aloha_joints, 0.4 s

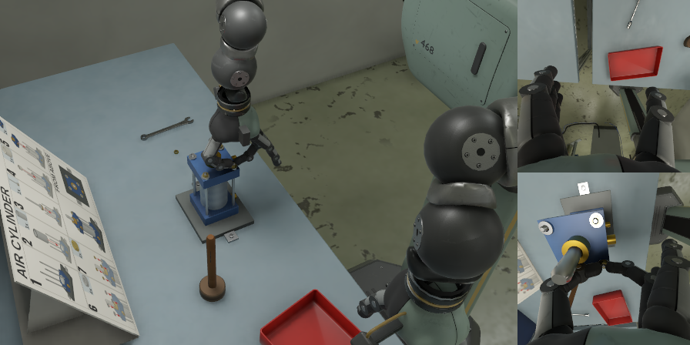R joints 109 31 -112 111 -72 11 -8, 489 -134 154, 0 1 -100, -100 6 0, 4, tips 0 -12 129, 23 87 141, 0 10 131, -23 83 142. L joints -33 139 32 91 -77 39 -147, 536 401 340, 0 0 -100, 0 -100 0, 126, tips 0 76 145, 23 -74 147, 0 -74 147, -23 -74 147. Torso joints 816. Base. Camera 866 606 996, -35 -60 -72, -88 47 4
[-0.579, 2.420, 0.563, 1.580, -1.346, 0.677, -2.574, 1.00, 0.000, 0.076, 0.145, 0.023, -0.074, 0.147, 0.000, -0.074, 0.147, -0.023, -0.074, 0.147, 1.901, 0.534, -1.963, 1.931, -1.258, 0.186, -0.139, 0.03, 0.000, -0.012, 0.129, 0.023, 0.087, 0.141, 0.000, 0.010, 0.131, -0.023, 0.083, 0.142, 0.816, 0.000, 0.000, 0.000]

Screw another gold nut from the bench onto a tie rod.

[-0.579, 2.420, 0.563, 1.579, -1.346, 0.677, -2.574, 1.00, 0.000, 0.076, 0.145, 0.023, -0.074, 0.147, 0.000, -0.074, 0.147, -0.023, -0.074, 0.147, 1.907, 0.529, -1.973, 1.929, -1.251, 0.191, -0.255, 0.04, 0.000, -0.013, 0.129, 0.023, 0.086, 0.141, 0.000, 0.011, 0.131, -0.023, 0.084, 0.142, 0.816, 0.000, 0.000, 0.000]
